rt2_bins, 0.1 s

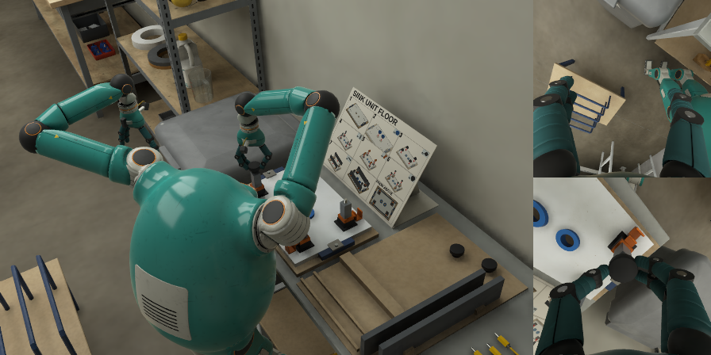R 367 96 1016, 1 1 -100, -32 95 1, 33, tips 0 -25 145, 12 24 146, -12 24 146. L 220 454 1075, 0 0 -100, 0 -100 0, 126, tips 0 75 145, 12 -74 147, -12 -74 147. Base. Camera -770 -807 2158, 61 46 -64, 54 -84 -9

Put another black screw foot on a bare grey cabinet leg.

0 128 128 128 128 129 127 186 128 125 128 128 131 128 128 131 128 128 128 128 128 128 128 0 128 128 128 128 128 128 128 128 128 128 128 128
